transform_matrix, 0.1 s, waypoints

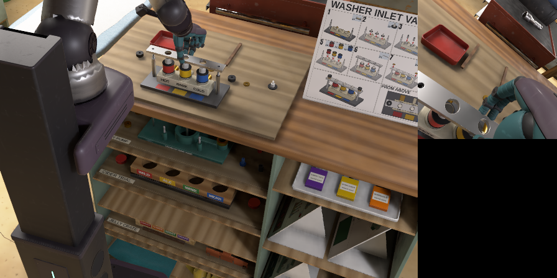R 497 -96 1012, 0 0 -100, 100 -10 0, 27, tips 15 24 124, 23 66 126, 6 66 125, -10 42 56, -22 42 51. Base. Camera -692 -507 1856, 70 20 -68, 29 -96 3
matrix: 0.095 0.995 0.002 0.497 0.995 -0.095 0.001 -0.096 0.001 0.002 -1.000 1.012; gripper: 0.027; thumb: 0.015 0.024 0.124; index: 0.023 0.066 0.126; middle: 0.006 0.066 0.125; ring: -0.010 0.042 0.056; little: -0.022 0.042 0.051
base: 0.000 0.000 0.000

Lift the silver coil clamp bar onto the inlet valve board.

matrix: 0.094 0.996 0.002 0.497 0.996 -0.094 -0.005 -0.097 -0.005 0.002 -1.000 1.024; gripper: 0.012; thumb: 0.017 0.046 0.118; index: 0.022 0.053 0.123; middle: 0.006 0.058 0.122; ring: -0.010 0.043 0.056; little: -0.021 0.042 0.051
base: 0.001 0.000 0.000
